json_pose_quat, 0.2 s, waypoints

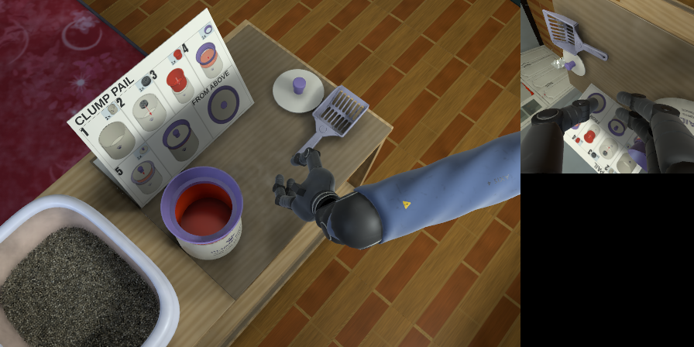R 730 -366 175, 70 -21 -69, -28 79 -54, 29, tips 0 -26 176, 15 25 178, -15 25 178. Base. Camera 444 -28 1173, 30 -26 -92, -65 -76 0
{"arm": {"position": [0.730, -0.366, 0.175], "rotation": [0.335, -0.241, 0.886, -0.211], "gripper": 0.029, "thumb": [0.000, -0.026, 0.176], "index": [0.015, 0.025, 0.178], "middle": [-0.015, 0.025, 0.178]}, "base": [0.000, 0.000, 0.000]}

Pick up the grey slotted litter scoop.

{"arm": {"position": [0.737, -0.387, 0.170], "rotation": [0.342, -0.156, 0.901, -0.216], "thumb": [0.000, -0.027, 0.176]}}
